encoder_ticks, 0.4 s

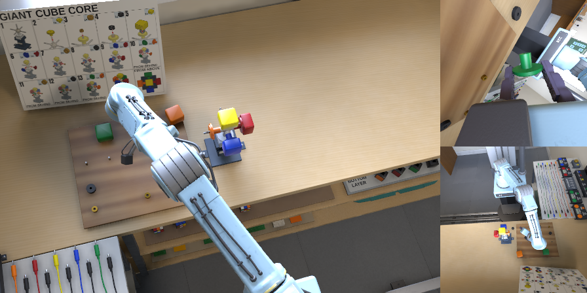R joints -24 74 -10 53 -48 131 3, 571 157 98, -68 -39 -62, -26 -66 71, 41. Torso joints 553. Base. Camera 82 234 1336, 36 -16 -92, -28 -96 6
1774,2892,1931,2651,1498,3538,2082,41,553,0,0,2048

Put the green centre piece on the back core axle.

1791,2883,1837,2594,1576,3560,2361,29,553,0,0,2048
